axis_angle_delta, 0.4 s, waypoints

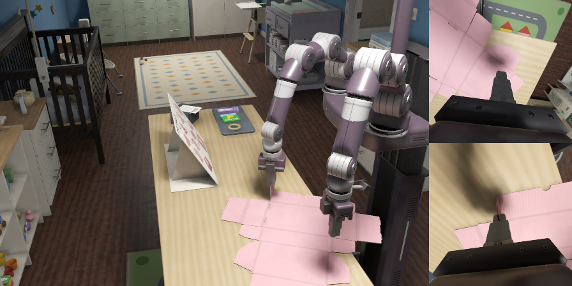R 415 58 62, -1 0 -100, -90 44 1, 2. L 350 454 141, 0 0 -100, 0 100 0, 0. Base. Camera 838 1364 961, -14 -87 -47, -98 18 -4

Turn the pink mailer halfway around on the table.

right position: 4.8 -4.6 0.0; rotation: 0.01 -0.01 1.00 25.0; gripper: 0.0
left position: 0.0 0.0 0.0
